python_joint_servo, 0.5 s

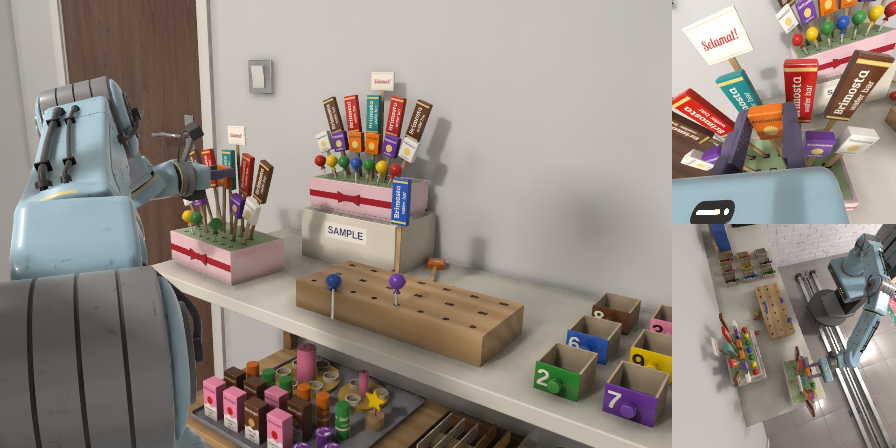R joints -61 68 -15 52 -112 68 -72, 645 550 210, 100 -9 -1, -9 -99 -5, 33. Torso joints 505. Base. Camera -94 -319 391, 76 61 -25, 63 -78 1
arm.servo_j([-1.065, 1.188, -0.259, 0.910, -1.962, 1.183, -1.252])
arm.gripper.move(0.033)
torso.move(0.505)
base.move(0.000, 0.000, 0.000)

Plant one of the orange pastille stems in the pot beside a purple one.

arm.servo_j([-1.064, 1.198, -0.262, 0.911, -1.965, 1.183, -1.239])
arm.gripper.move(0.027)
